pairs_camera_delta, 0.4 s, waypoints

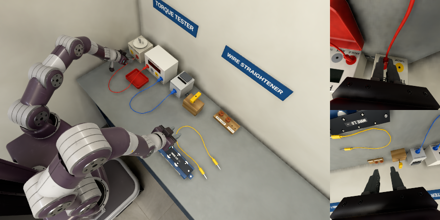R 45 103 830, 53 -12 84, -67 -66 33, 32. L -235 -340 1242, 50 -8 86, -68 -66 33, 14. Base. Camera 996, 3 -47 -88

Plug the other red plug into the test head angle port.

R: position x=+0 y=+0 z=+0 rotation rx=+0.0 ry=+0.0 rz=+0.0 | L: position x=+8 y=-6 z=+3 rotation rx=+0.0 ry=+0.0 rz=+0.0 grip=-14 | base forward=+0 left=+0 turn_left=+0.0
